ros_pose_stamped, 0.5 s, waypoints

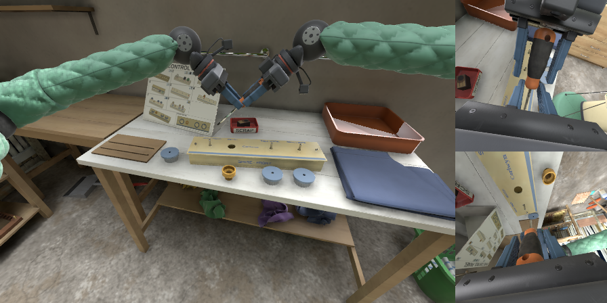R 691 -12 247, 1 71 -70, -100 1 0, 50. L 691 15 232, 0 -70 -71, -100 1 0, 26. Base. Camera 150 7 439, 81 6 -59, 8 -100 0
right_pose: {position: {x: 0.6906, y: -0.0116, z: 0.2466}, orientation: {x: -0.649, y: 0.656, z: 0.269, w: 0.275}}
right_gripper: {position: 0.0499}
left_pose: {position: {x: 0.6910, y: 0.0151, z: 0.2322}, orientation: {x: 0.650, y: -0.658, z: 0.269, w: 0.269}}
left_gripper: {position: 0.0264}
base: {forward: 0.0000, left: 0.0000, turn_left: 0.000}

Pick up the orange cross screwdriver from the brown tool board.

right_pose: {position: {x: 0.6915, y: -0.0077, z: 0.2424}, orientation: {x: -0.649, y: 0.656, z: 0.268, w: 0.276}}
right_gripper: {position: 0.0099}
left_pose: {position: {x: 0.6912, y: 0.0151, z: 0.2327}, orientation: {x: 0.650, y: -0.658, z: 0.269, w: 0.269}}
left_gripper: {position: 0.0000}
